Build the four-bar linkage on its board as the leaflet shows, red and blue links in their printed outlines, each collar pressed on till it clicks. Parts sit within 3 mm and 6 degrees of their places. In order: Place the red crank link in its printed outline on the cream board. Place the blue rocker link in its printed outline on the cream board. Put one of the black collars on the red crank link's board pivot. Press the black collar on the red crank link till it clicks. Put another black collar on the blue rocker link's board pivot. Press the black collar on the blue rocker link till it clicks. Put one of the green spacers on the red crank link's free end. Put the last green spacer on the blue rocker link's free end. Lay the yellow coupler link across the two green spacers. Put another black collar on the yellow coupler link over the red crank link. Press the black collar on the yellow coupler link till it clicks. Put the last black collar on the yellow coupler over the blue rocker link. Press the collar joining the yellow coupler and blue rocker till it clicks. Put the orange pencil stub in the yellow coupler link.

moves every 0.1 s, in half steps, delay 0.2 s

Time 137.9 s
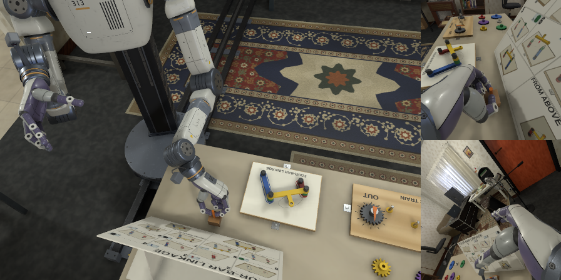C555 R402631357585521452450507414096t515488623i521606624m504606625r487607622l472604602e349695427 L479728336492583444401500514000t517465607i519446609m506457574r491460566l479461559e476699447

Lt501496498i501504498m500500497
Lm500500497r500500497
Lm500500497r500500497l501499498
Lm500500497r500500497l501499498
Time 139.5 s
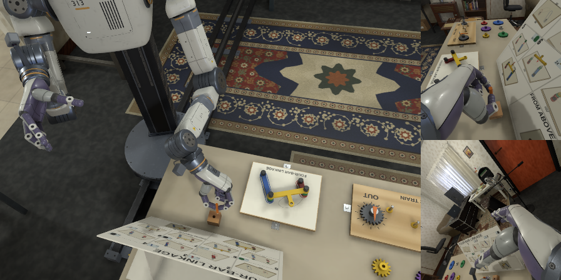C555 R402631357585521452450507414096t515488623i521606624m504606625r487607622l472604602e349695427 L484717336493583444401500512000t518465606i519446608m507455564r490458558l479459552e479698446

L607486512500492500500e553484511
L609492512500490500500e551484512
L611496513500490500500e543484511
L611500513500490500500e542482510
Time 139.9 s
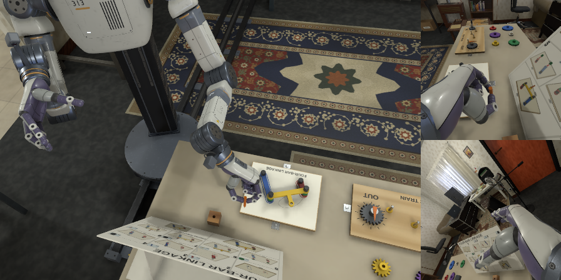C555 R402631357585521452450507414096t515488623i521606624m504606625r487607622l472604602e349695427 L506713339497583444400500506000t518465606i519446608m507455564r490458558l479459552e489695448

L608504514500490500500
L597508513500490500500
L579510510
L551516507500496500500
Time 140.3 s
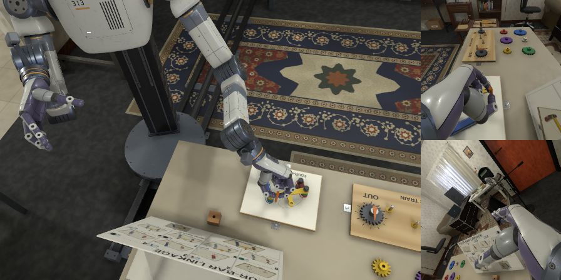C555 R402631357585521452450507414096t515488623i521606624m504606625r487607622l472604602e349695427 L528713341500583444400500499000t518465606i519446608m507455564r490458558l479459552e498692450

L529518504
L510514503
hold
hold
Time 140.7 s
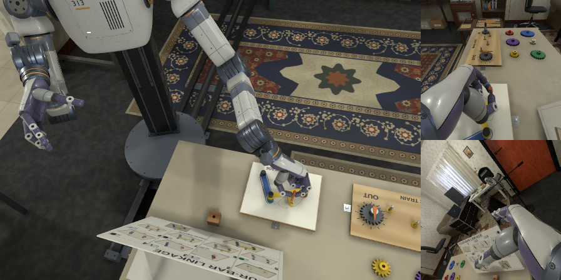C555 R402631357585521452450507414096t515488623i521606624m504606625r487607622l472604602e349695427 L538716343501583444400499497000t518465606i519446608m507455564r490458558l479459552e501690451

L498500499
hold
L498502499
L498504499
L500508500
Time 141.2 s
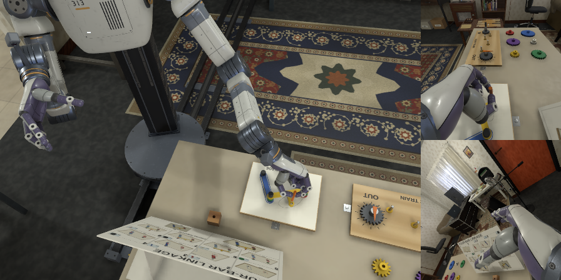C555 R402631357585521452450507414096t515488623i521606624m504606625r487607622l472604602e349695427 L538717343502583444400500496000t518465606i519446608m507455564r490458558l479459552e501690451

L500510500
L500516500
L500520500
L500518500
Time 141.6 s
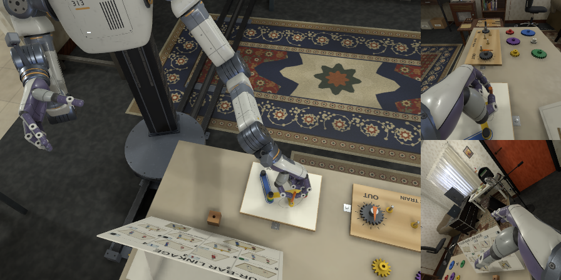C555 R402631357585521452450507414096t515488623i521606624m504606625r487607622l472604602e349695427 L538718343502583444400500496000t518465606i519446608m507455564r490458558l479459552e500690451

L500510500
hold
hold
hold
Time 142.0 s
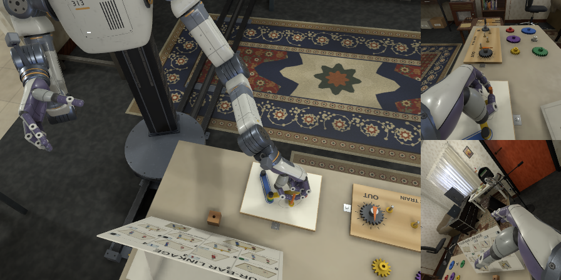C555 R402631357585521452450507414096t515488623i521606624m504606625r487607622l472604602e349695427 L538721343502583444400500497000t518465606i519446608m507455564r490458558l479459552e499691451

L498514499
L496526499
L496528499e497502500
L497520500
L500512500
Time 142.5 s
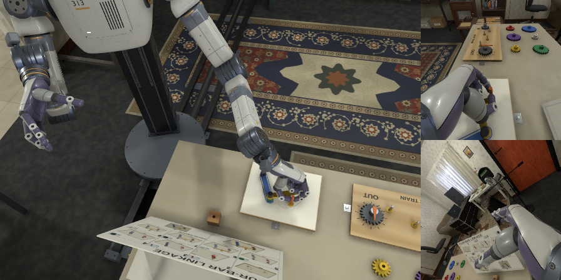C555 R402631357585521452450507414096t515488623i521606624m504606625r487607622l472604602e349695427 L537725342502583444400499497000t518465606i519446608m507455564r490458558l479459552e499691451

hold
hold
hold
L500500500t500499500i500502499
L500498500t499500500i500501500
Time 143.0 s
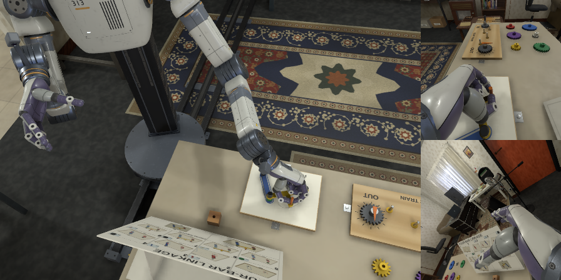C555 R402631357585521452450507414096t515488623i521606624m504606625r487607622l472604602e349695427 L537727342502583444400500496000t518465606i519446608m507455564r490458558l479459552e499692451

Lt500502500i500498500
L500496500t500505501i499496500
L500486500t500511500i499486499m500500502r500500502l500500502
L500470500t498519503i497477499m500502504r500501504
L500446500t498513501m500500506l501503503
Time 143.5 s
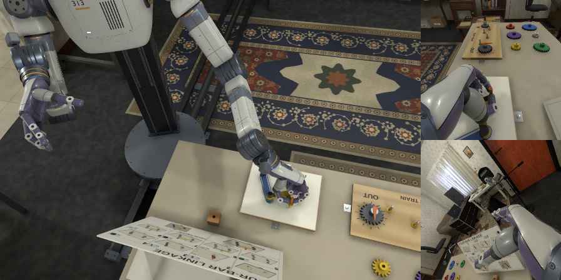C555 R402631357585521452450507414096t515488623i521606624m504606625r487607622l472604602e349695427 L537726342502583444400500497002t517467606i519444608m507455564r490458558l479459552e499692451

L499426502t499507500i499490500m500500506r499500504l501502503
L493414513t499501499m500500506l500501503e520488502
L485412524t500501499r500500502l500500502e523490509
L479428536r500500502l500500502
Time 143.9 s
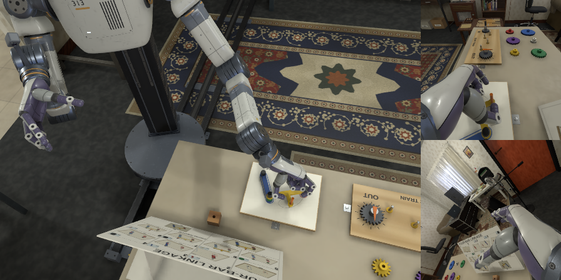C555 R402631357585521452450507414096t515488623i521606624m504606625r487607622l472604602e349695427 L537716343502583444400500496029t516483608i516422607m507456570r490459562l479461556e500690451

L474450543l500500502
L476476540r500500502
L483492530r500501501
L491502516
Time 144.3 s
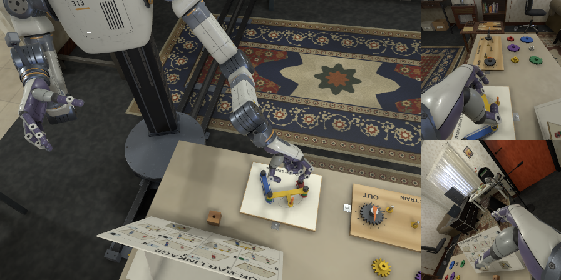C555 R402631357585521452450507414096t515488623i521606624m504606625r487607622l472604602e349695427 L533702349502583444400500496029t516484607i516422608m507456574r490459565l479461558e504690454

hold
hold
hold
hold
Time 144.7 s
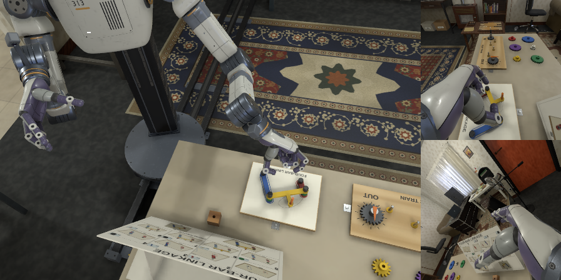C555 R402631357585521452450507414096t515488623i521606624m504606625r487607622l472604602e349695427 L531701353502583444400500496029t516484607i516422608m507456574r490460566l478461559e504691458

hold
hold
hold
hold
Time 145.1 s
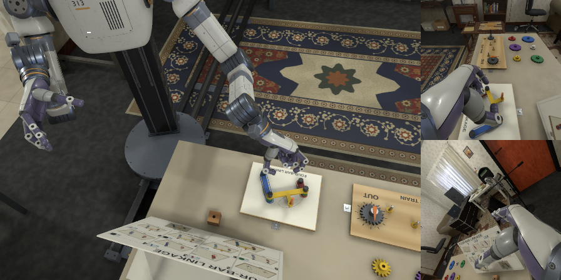C555 R402631357585521452450507414096t515488623i521606624m504606625r487607622l472604602e349695427 L531701353502583444400500496029t516484607i516422608m507456574r490460566l478461559e504691458

hold
hold
hold
hold
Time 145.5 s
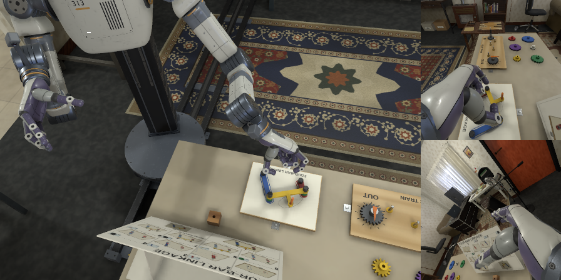C555 R402631357585521452450507414096t515488623i521606624m504606625r487607622l472604602e349695427 L531701353502583444400500496029t516484607i516422608m507456574r490460566l478461559e504691458

done
